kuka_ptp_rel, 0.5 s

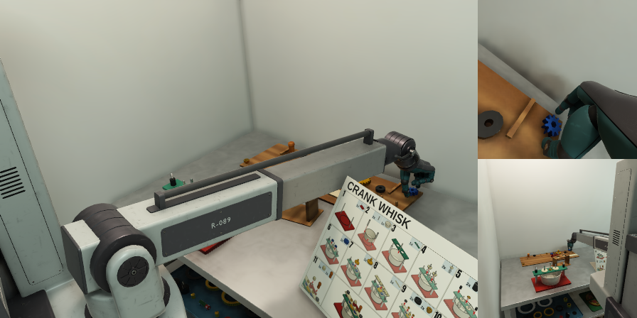R joints -4 82 330 4 -44 -7, 961 96 885, 2 0 -100, 99 17 2, 24, tips 15 18 122, 15 78 123, 6 36 87, -9 31 79, -18 32 70. Torso joints 696. Base. Camera -63 -720 1701, 42 78 -47, 84 -52 -11

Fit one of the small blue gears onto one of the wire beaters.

GRIP(13.5)
SET_thumb({thumb_x 0.1, thumb_y 7.2, thumb_z 0.0})
SET_index({index_x 0.0, index_y -9.4, index_z 0.4})
